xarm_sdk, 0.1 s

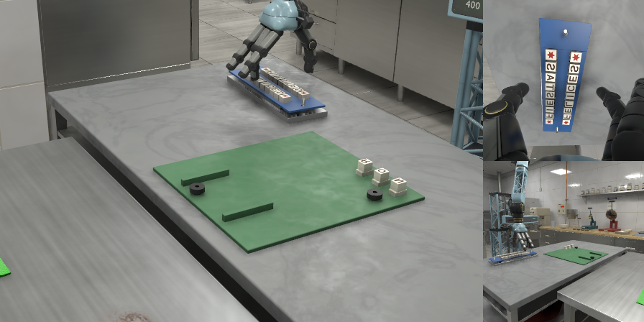R 430 -408 93, 1 -2 -100, 94 -34 2, 130, tips 0 -78 176, 30 125 157, 0 75 178, -30 125 157. Camera 1883 733 702, -68 -60 -42, -66 75 2
arm.set_servo_cartesian([429.8, -408.0, 92.9, 178.9, 0.8, 70.2])
arm.set_gripper_position(726)
arm.move_thumb(0.0, -78.3, 176.2)
arm.move_index(30.3, 124.8, 156.9)
arm.move_middle(0.0, 75.0, 178.5)
arm.move_ring(-30.3, 125.0, 156.8)

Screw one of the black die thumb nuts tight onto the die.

arm.set_servo_cartesian([450.7, -375.0, 104.8, 179.1, 0.7, 74.6])
arm.set_gripper_position(641)
arm.move_thumb(0.0, -71.9, 176.2)
arm.move_index(30.3, 125.1, 156.5)
arm.move_middle(0.0, 64.1, 178.5)
arm.move_ring(-30.3, 124.5, 156.9)
